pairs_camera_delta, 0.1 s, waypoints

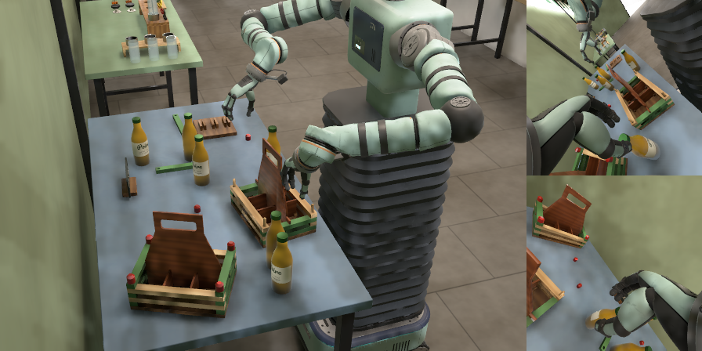R -68 -176 1671, -6 84 55, -89 20 -40, 43, tips 13 11 104, 18 67 106, 4 67 106. L 79 34 1377, 0 84 55, 54 46 -71, 34, tips 13 -16 105, 18 -62 106, 4 -63 106. Base. Camera 1019, -1 -84 -54

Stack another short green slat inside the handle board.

R: position x=-52 y=-33 z=+82 rotation rx=+2.4 ry=+1.1 rz=+0.6 grip=-1 thumb thumb_x=+0 thumb_y=+0 thumb_z=+0 index index_x=+0 index_y=+0 index_z=+0 middle middle_x=-1 middle_y=+0 middle_z=+0 | L: position x=+0 y=+0 z=+0 rotation rx=-0.1 ry=+0.0 rz=+0.0 grip=+1 thumb thumb_x=+0 thumb_y=+0 thumb_z=+0 index index_x=+0 index_y=+0 index_z=+0 middle middle_x=+0 middle_y=+0 middle_z=+0 | base forward=+0 left=+0 turn_left=+0.0
